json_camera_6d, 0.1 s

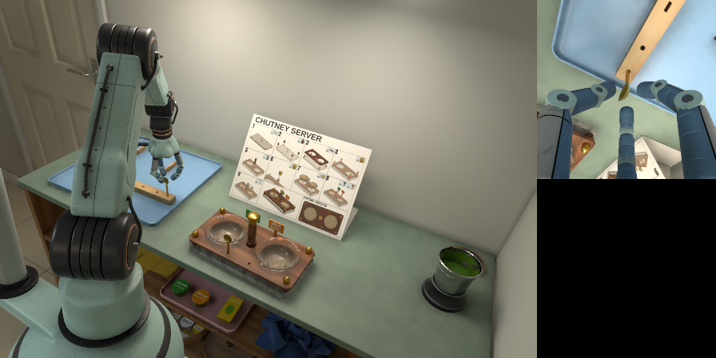R -332 -10 1247, -8 83 56, 44 -47 76, 28, tips 0 -22 146, 19 11 146, -19 11 147. Base. Camera 831, 7 -82 -56
{"arm": {"position": [-0.332, -0.010, 1.247], "rotation": [-0.893, -0.306, 0.329, 0.443, -0.475, 0.761], "gripper": 0.028, "thumb": [0.000, -0.022, 0.146], "index": [0.019, 0.011, 0.146], "middle": [-0.019, 0.011, 0.147]}, "base": [0.000, 0.000, 0.000]}

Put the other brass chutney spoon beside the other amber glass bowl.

{"arm": {"position": [-0.333, -0.003, 1.253], "rotation": [-0.896, -0.304, 0.323, 0.436, -0.478, 0.762], "gripper": 0.028, "thumb": [0.000, -0.022, 0.146], "index": [0.019, 0.011, 0.146], "middle": [-0.019, 0.011, 0.147]}, "base": [0.000, 0.000, 0.000]}
